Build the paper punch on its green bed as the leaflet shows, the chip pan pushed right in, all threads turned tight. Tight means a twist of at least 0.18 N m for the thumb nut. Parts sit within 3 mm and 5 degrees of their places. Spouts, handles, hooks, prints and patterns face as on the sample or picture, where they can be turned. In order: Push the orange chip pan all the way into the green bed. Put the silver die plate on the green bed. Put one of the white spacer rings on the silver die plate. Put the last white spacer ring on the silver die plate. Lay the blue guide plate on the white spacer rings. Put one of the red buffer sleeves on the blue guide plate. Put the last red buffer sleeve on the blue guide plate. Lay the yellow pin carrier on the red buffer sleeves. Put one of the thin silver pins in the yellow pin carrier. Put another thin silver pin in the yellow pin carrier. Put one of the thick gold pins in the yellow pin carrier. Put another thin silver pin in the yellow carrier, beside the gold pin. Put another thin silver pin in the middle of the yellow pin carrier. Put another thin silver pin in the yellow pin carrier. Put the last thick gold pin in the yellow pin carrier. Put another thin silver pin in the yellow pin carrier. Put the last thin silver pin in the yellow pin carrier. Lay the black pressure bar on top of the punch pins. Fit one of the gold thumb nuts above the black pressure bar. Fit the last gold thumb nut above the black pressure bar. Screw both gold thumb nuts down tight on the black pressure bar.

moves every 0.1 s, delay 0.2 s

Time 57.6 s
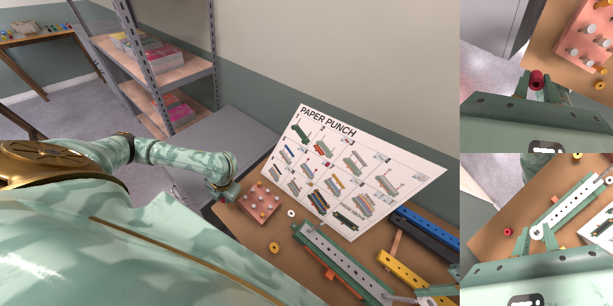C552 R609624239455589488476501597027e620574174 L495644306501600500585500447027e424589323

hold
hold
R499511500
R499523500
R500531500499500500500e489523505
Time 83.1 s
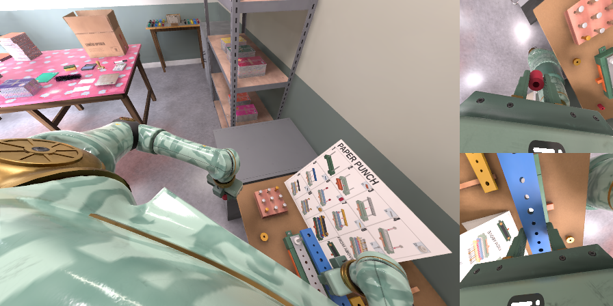C552 R578660250500600500403500477040e572614179 L497644309500600500585500447027e427582330

R499509500
R499520500
R500527500
R500530499
R500531499501500500500
R500530500
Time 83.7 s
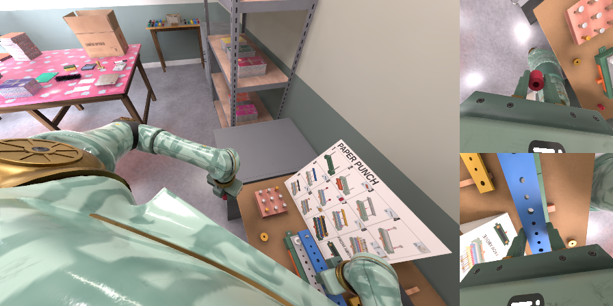C552 R578668250500600499403500477040e572614178 L497644309501600500585500447027e427582330

R500525500
R500519500
R500514500
R500509500
R500504500
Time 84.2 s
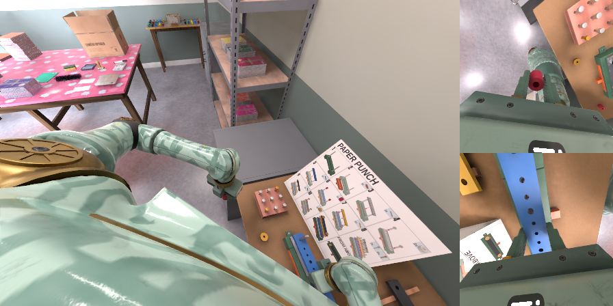C552 R578683250500600500403500477040e573614179 L497644309501600500585500447027e427582330

hold
hold
R499501500500500500515
R499500500
hold
hold
